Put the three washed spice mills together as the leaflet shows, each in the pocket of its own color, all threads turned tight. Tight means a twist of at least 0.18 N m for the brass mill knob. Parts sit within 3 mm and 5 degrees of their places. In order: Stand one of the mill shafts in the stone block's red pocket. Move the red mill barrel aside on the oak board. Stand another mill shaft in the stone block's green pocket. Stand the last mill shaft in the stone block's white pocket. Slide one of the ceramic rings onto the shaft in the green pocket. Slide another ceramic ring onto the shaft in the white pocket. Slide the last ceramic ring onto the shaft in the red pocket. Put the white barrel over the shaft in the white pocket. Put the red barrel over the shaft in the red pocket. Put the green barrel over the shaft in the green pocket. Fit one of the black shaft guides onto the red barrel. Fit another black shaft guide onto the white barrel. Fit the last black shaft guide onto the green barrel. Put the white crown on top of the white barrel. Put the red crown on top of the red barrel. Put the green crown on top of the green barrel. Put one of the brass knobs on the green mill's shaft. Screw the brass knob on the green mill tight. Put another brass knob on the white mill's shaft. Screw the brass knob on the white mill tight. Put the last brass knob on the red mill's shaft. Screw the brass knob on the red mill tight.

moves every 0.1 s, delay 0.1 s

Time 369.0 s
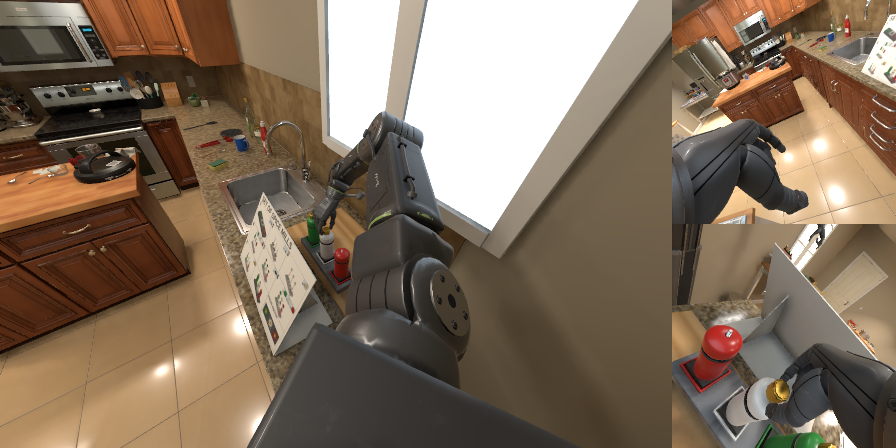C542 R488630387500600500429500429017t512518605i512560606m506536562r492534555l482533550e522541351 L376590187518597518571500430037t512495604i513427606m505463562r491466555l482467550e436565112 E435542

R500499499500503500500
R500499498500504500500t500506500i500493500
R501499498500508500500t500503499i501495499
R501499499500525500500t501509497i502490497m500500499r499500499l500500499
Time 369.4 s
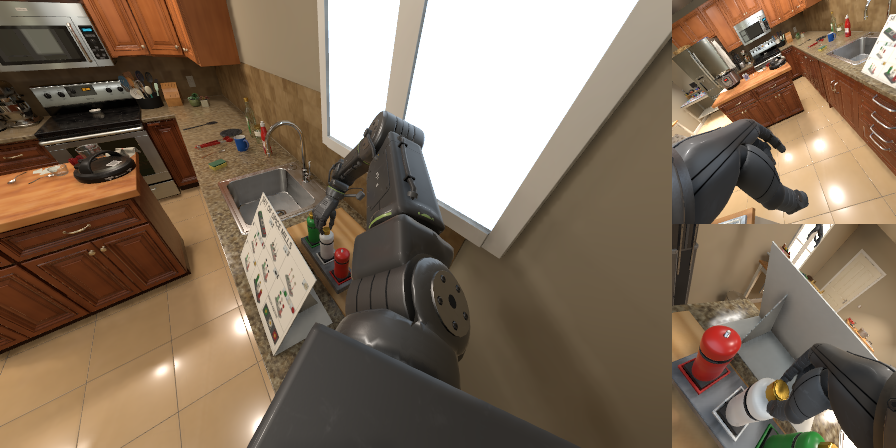C542 R488630387500600500427500431012t512522605i512556606m506536562r492534555l482533550e523541351 L375590187518597518571500430037t512495604i513427606m505463562r491466555l482467550e436565112 E435542

R500499499500545500500t502515495i503485495m500500497r500500497l501500498
R500499499500562500500t502517495i502484494e525468488
R501498499500571501500t503517495i502484494m500500497l501500498
R503498499500575500500m500500497r500500498l501500498
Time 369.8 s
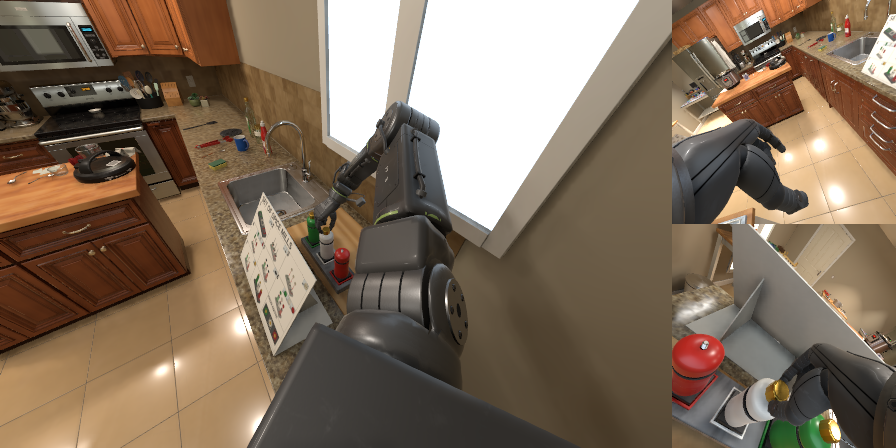C542 R488630387500600500407500463010t512522604i513554605m506536560r492534553l482533548e529535349 L376590187518597518571500430037t512495604i513427606m505463562r491466555l482467550e436565112 E435542

R504498500499575500500r500500498
R505499499499571499500i502485495m500500497r500500498l500500498
R504500497499565499500e552517485
R503500495499562499500t504517495m500500497r499500498l500500498e546530489
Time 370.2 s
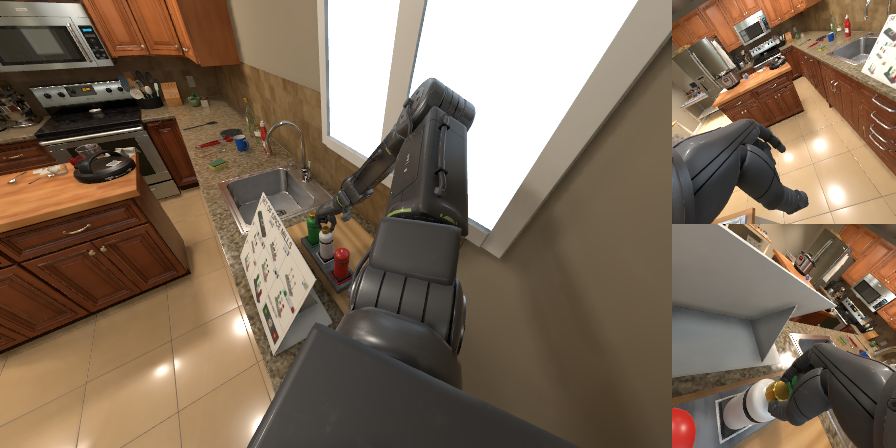C542 R488630388499600501410499543010t511522604i513554605m506536557r492533551l483533546e539528344 L375590187518597518571500430037t512495604i513427606m505463562r491466555l482467550e436565112 E435542

R500499496499565500500e529534496
R499499499500570500500e507534505
R498499501501574500500m500501499r500501499l500501499
R499498500501564499500
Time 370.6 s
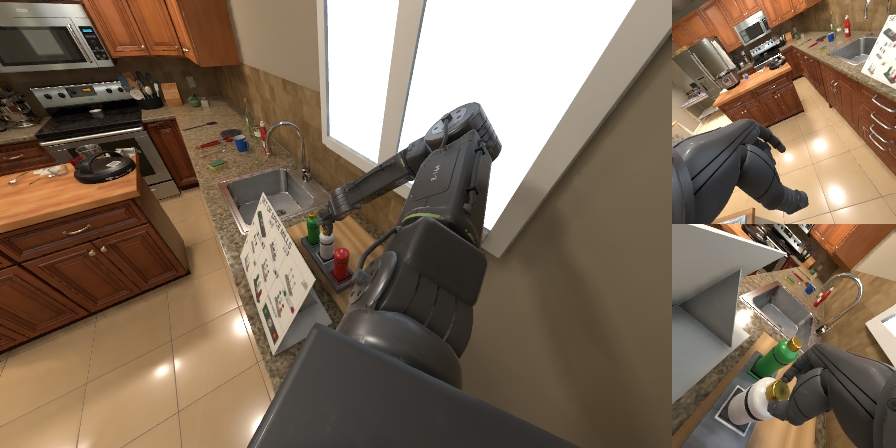C542 R488630387500600498460501592010t512522604i513554605m506536554r492533549l482533544e550537342 L375590187518597518571500430037t512495604i513427606m505463562r491466555l482467550e436565112 E435542

R499498500502543499500
R500498499
Rm500501499r500501499l500501499
hold
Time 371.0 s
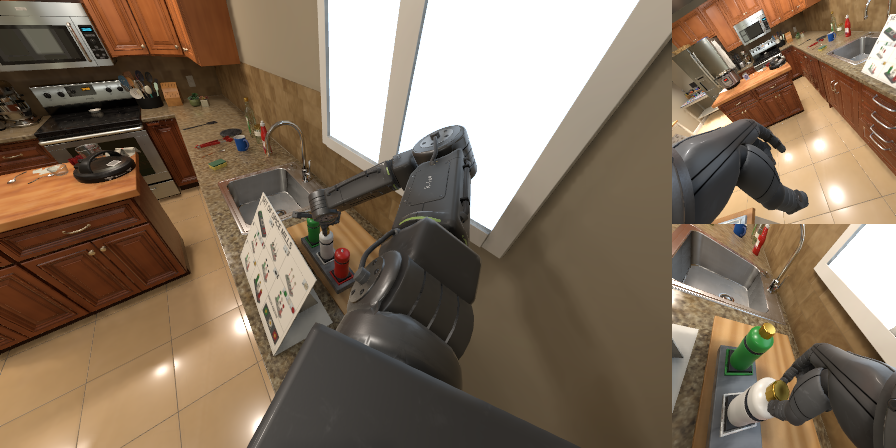C542 R488630386500600500516500599010t512522604i513554605m506537553r492534548l482534544e547546345 L375590187518597518571500430037t512495604i513427606m505463562r491466555l482467550e437565112 E435542

hold
R500499500500500500500
Rt503514496i502488496r500501499
R500499500500499500500t501505499i501495499r500501500
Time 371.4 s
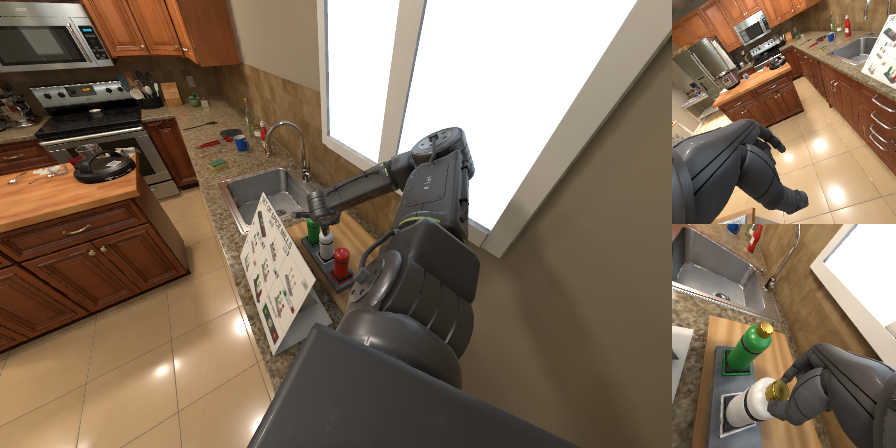C542 R488630387500600500518500598011t512522604i513554605m506538552r492535548l482535543e547546345 L375590187518597518571500430037t512495604i513427606m505463562r491466555l482467550e436565112 E435542

R500498500500496500500t500499500i500501500r500499500
R501499500500485500500t500499500i500501500r500499500
R501499500500471501500t500498500i500502500
R501499500500455501500t500498500i500502500
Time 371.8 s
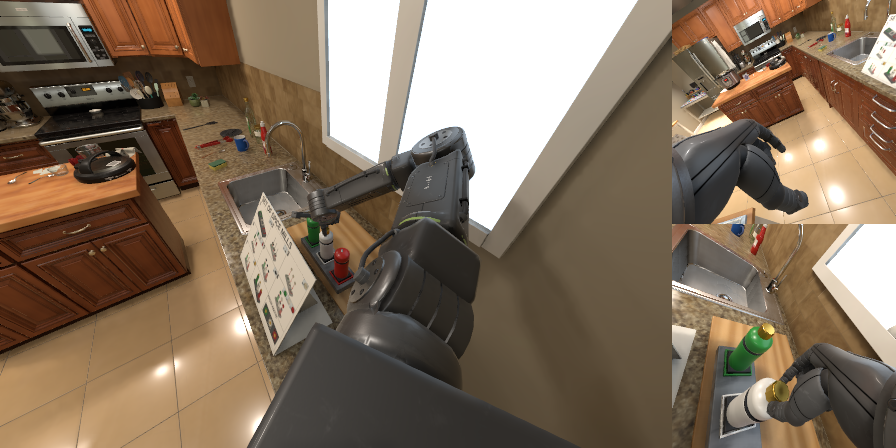C542 R488630387500600500513500599014t512521605i513556606m506538552r492535547l482535543e547545345 L375590187518597518571500430037t512495604i513427606m505463562r491466555l482467550e436565112 E435542

R501499499500443500500t500497500i500503500
R502499498500436500500t500497500
R502499498500434500500
R502498500501438501500t500501500i500501500m500499504r500500503l500498502
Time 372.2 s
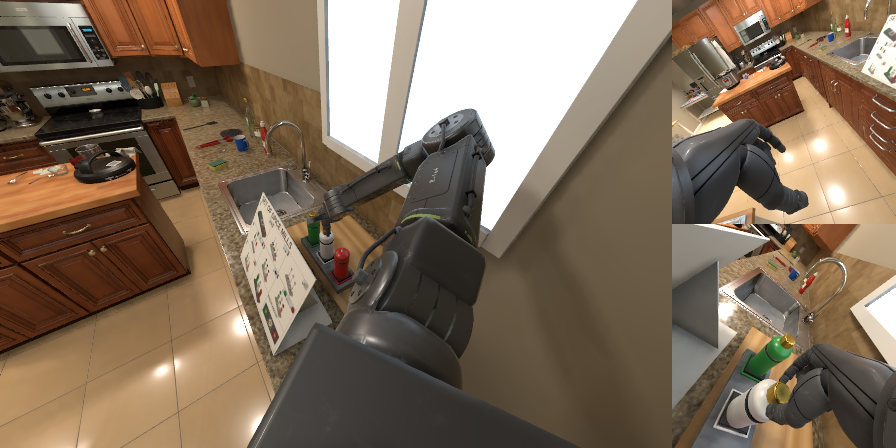C542 R488630387501600500460501591018t512518605i513559606m506538552r492535547l482535543e550537342 L375590187518597518571500430037t512495604i513427606m505463562r491466555l482467550e436565112 E435542

R500498501501444502500i500501500m500499505r500499503l500498504
R498498501501448502500m500500505r500499506e455480511
R498499499500445501500m499500505
R499500497499440500500m499500504l500501503
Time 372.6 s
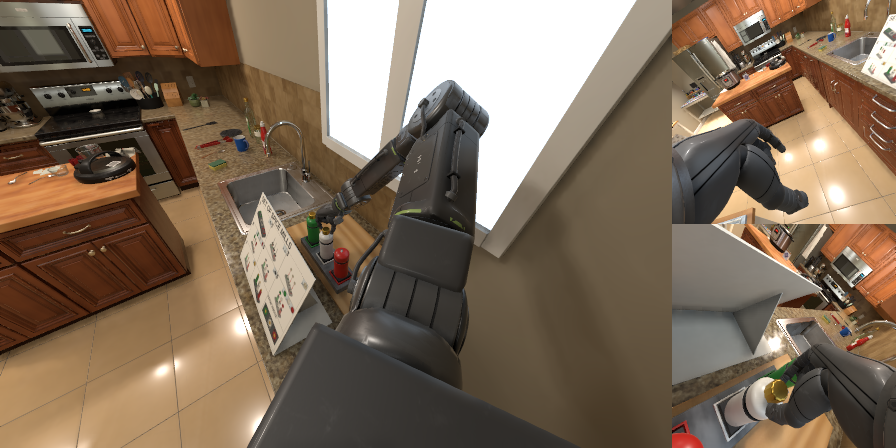C542 R488630388500600501413499549018t512518605i513560606m506537557r492534551l482533546e540528344 L375590187518597518571500430037t512495604i513427606m505463562r491466555l482467550e436565112 E435542

R502500497499435499500m500500502r500500502
R503500497499433499500m500500502
R504500498499433499500t501501500l501499501
R504500499499436500500l501499501
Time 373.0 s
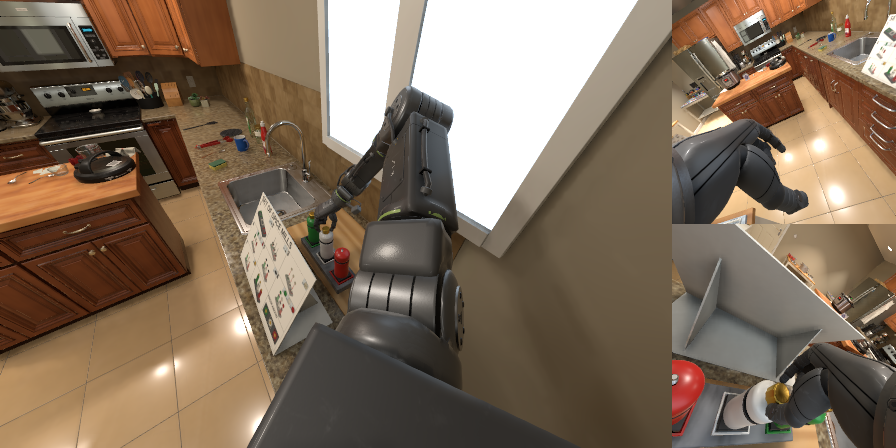C542 R487630387500600501402500482018t512518605i513560606m505537560r492533554l482534549e530532348 L375590187518597518571500430037t512495604i513427606m505463562r491466555l482467550e436565112 E435542

R504500499499454500500
hold
Rr500500501
R501498498500497500500m500500501
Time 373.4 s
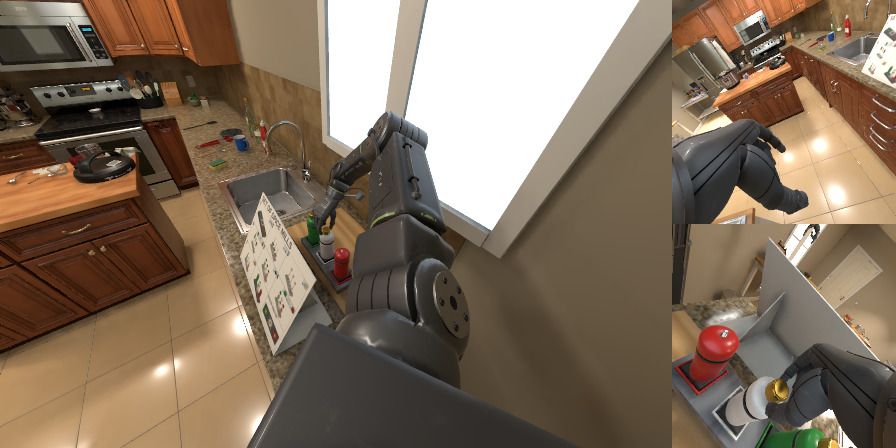C542 R488630387500600500427500432017t513519605i513560606m505537562r492533555l482533550e524541351 L375590187518597518571500430037t512495604i513427606m505463562r491466555l482467550e437565112 E435542

hold
hold
hold
hold
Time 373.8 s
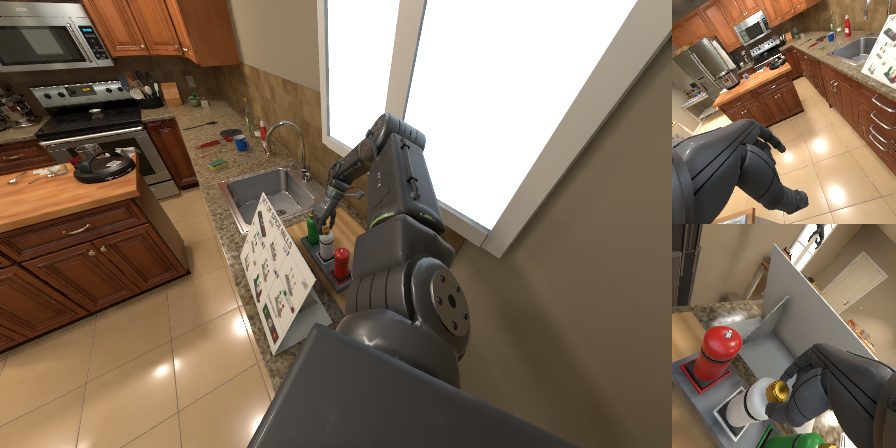C542 R488630387500600500429500430017t513519605i513560606m505537562r492533556l482533550e523542351 L375590187518597518571500430037t512495604i513427606m505463562r491466555l482467550e436565112 E435542

R500500499500502500500t500503500i500496500
R501500499501503500500t500505500i500494500
R501500499501504500500t500505500i500494500
R501499499500508500500t499503500i500494500
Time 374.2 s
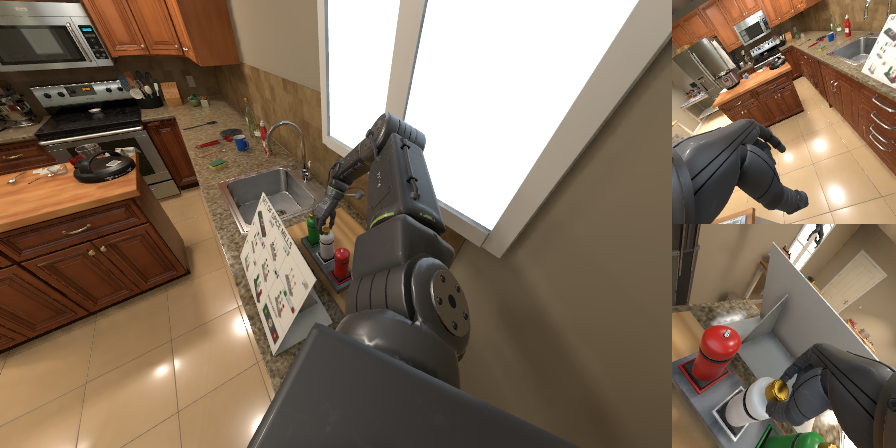C542 R488630387500600500428500431014t513521605i513557606m505537562r492533556l482533550e524542351 L375590187518597518571500430037t512495604i513427606m505463562r491466555l482467550e436565112 E435542

R501499499500525500500t500504499i501494499e513487496
R500499499500545501500t501510497i502489496m500500498r500500498l500500499
R500499499500562501500t502516495i503484494m500500497l500500498
R501499499500571501500t502517495r500500497
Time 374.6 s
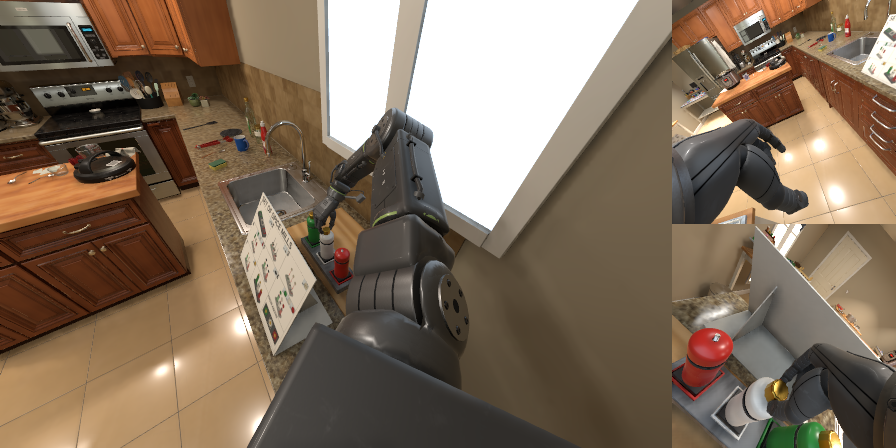C542 R488630387500600500415500448011t512522605i513554606m505537562r492533555l482533550e527538350 L376590187518597518571500430037t512495604i513427606m505463562r491466555l482467550e437565112 E435542

R503499499500575501500t503518495m500500497l501500498
R504499499500575500500r500500498l501500498
R505499498499572499500t505517495i501486495m500500497r500500498
R504500497498568499500r500500498l500500498e546516486
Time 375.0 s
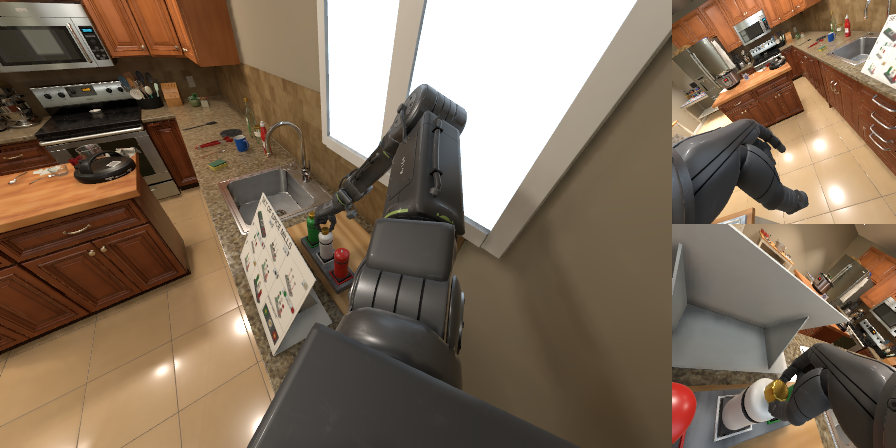C542 R487630388499600501403498524010t511523604i514554605m505537558r492533552l483533547e536529345 L375590187518597518571500430037t512495604i513427606m505463562r491466555l482467550e436565112 E435542

R502500496498567500500e541529490
R500499497499569500500m500500498r499500498l500500498e523534498
R499499499500572500500
R499499500501574500500
